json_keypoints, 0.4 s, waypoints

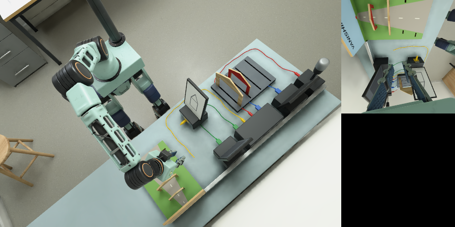R 594 -7 242, -12 43 -89, -96 -27 0, 31. Base. Camera 830 -12 1185, -39 10 -92, 61 77 -18
{"arm": {"points": [607.8, -58.6, 349.7, 618.3, 0.1, 242.5, 569.3, -13.7, 242.3]}, "base": [0.0, 0.0, 0.000]}

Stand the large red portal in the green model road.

{"arm": {"points": [580.7, 101.7, 421.4, 589.4, 135.8, 303.9, 546.6, 108.4, 303.8]}}
